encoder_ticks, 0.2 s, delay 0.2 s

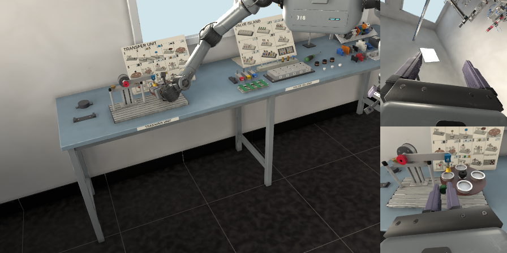R joints -6 54 -18 63 17 -101 -72, 197 -772 987, -63 -72 -30, -77 62 12, 17. L joints -37 9 6 126 0 17 36, 423 290 1199, 96 -6 28, 18 90 -40, 94. Torso joints 618. Base. Camera 1677 192 1871, -74 -40 -55, -42 90 -9
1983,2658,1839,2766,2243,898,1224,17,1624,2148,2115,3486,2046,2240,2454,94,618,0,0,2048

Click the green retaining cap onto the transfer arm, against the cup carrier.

2056,2663,1689,2577,2236,925,1339,0,1624,2148,2115,3486,2046,2240,2454,94,618,0,0,2048
